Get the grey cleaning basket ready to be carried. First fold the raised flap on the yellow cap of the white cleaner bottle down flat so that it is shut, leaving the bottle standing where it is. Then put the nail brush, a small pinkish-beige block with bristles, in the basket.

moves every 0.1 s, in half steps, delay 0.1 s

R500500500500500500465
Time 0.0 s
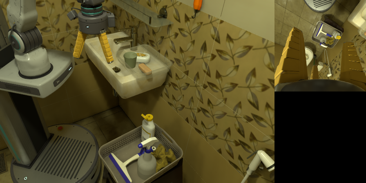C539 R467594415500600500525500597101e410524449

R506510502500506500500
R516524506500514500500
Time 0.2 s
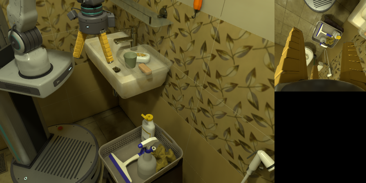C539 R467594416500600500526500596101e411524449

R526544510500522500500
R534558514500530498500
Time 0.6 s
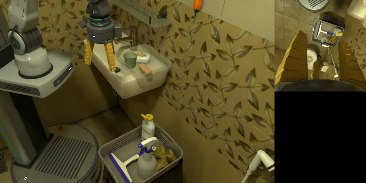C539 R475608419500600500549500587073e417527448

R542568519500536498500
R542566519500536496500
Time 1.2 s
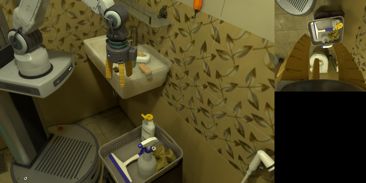C539 R487628425502600499578499562067e432536447

R540564518500536496500
R540564518500538498500
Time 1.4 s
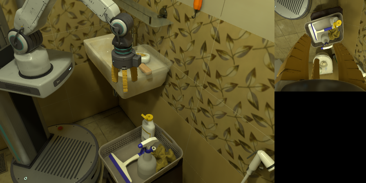C539 R493637428503600499588498548067e436540447

R540566518500538498500
R538566518500536496500
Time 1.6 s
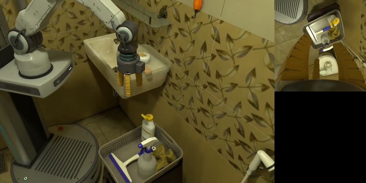C539 R497644430503600499594497535067e442544447

R538566518500536496500
R538566516502536496500
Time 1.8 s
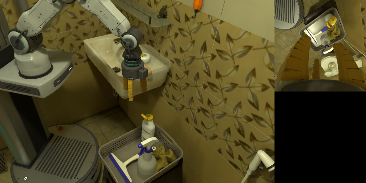C539 R500650431504600499597497525067e446549447

R538566516502536498500
R538564518502536498500
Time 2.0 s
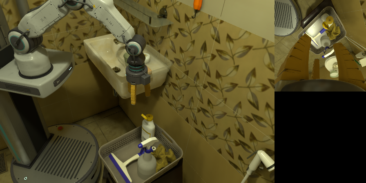C539 R505659434504600499600496508067e451556448

R536566518502536496500
R536566516502536496500
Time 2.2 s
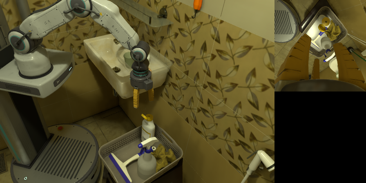C539 R509664435505600499600495498067e455562448

R532566514502536496500
R528564512502536496500
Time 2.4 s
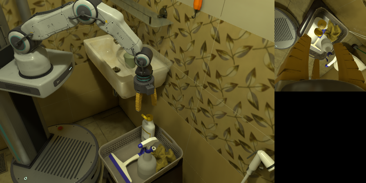C539 R513673438506600499598494480067e459569449

R520556510502532496500
R512544506502526498500
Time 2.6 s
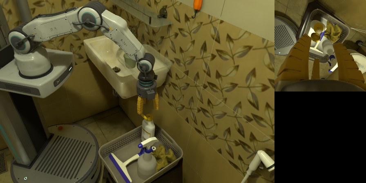C539 R515678438506600499596494471067e461574450

R504528500500516498500
R500512498500506498500
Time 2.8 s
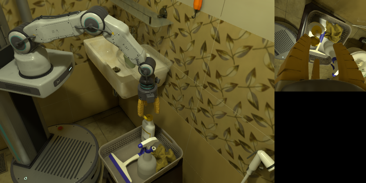C539 R515682439506600499593494465067e462577450

hold
R498498500
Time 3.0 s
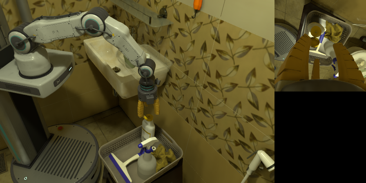C539 R515682439507600499593493464067e462577450

hold
hold
hold
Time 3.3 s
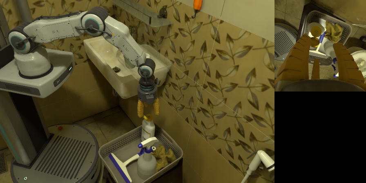C539 R515682439507600499593493465067e462577450

R498498498
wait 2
R498502502
R494516516
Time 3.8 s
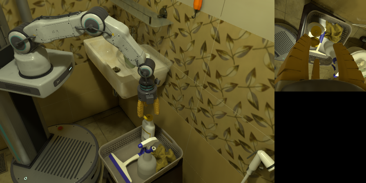C539 R515682439507600499593493465067e462577450

R490536530
R492548524
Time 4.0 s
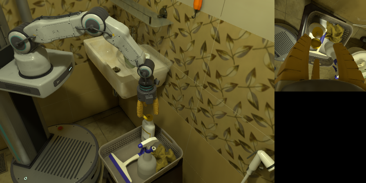C539 R514687443507600499593493465067e463579451

R498550510
R510530508
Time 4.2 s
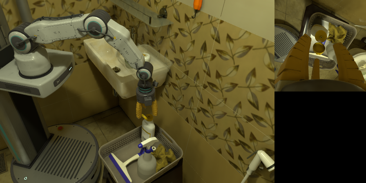C539 R514691443507600499593493465067e464583452

R520508514
R524492520
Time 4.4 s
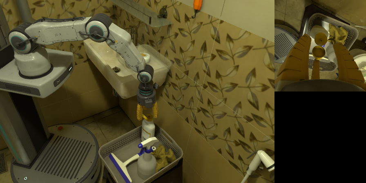C539 R517692445507600499593493465067e465585453

R524488520
R524490520500500500500
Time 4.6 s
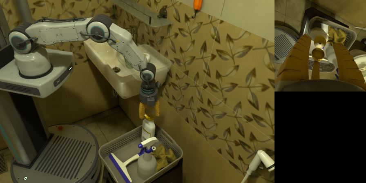C539 R519691448507600499593493465067e465586455

R524496520
R526500522
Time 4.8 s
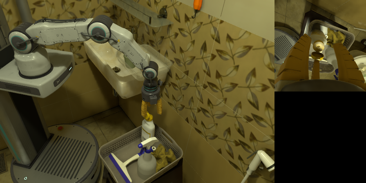C539 R522691450506600499593494465067e466588456

R524506520
R520514516
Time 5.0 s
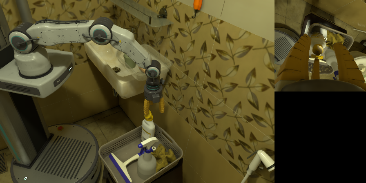C539 R524691452506600499593494465067e467591458

R518520512
R510518508
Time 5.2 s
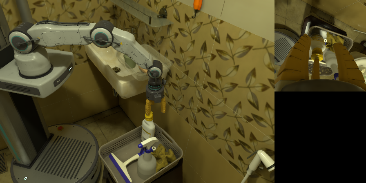C539 R527694454506600499593494465067e467596459

R502514502
R500506498500500498500
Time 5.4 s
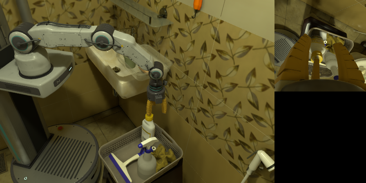C539 R527695454506600499593494465067e467597459

hold
hold
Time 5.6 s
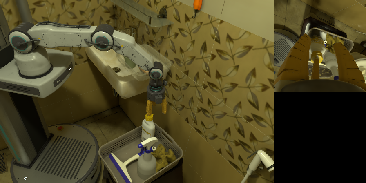C539 R527695454507600499593493465067e467597459

R498486500
R498464500500498498500
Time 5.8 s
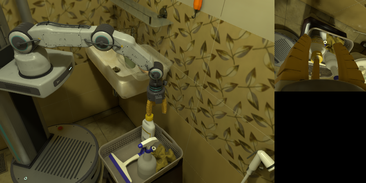C539 R527693454507600499593493465067e467596459

R496432504500490496500
R492408510498480494500
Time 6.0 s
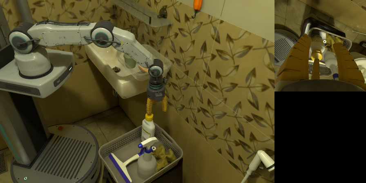C539 R526685455509600499595491470067e466589459

R490394516498476492500
R486394518498476494500
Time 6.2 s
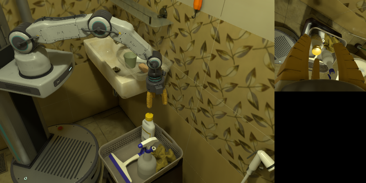C539 R525673457512599499597488479067e464577460

R484396518498476496500
R486398518496474496500
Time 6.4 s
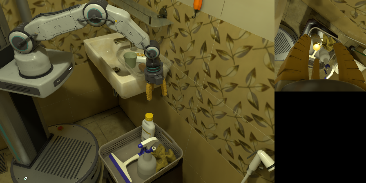C539 R523662459514599499598486488067e460567462

R486402522496470496500
R482412528496466498500
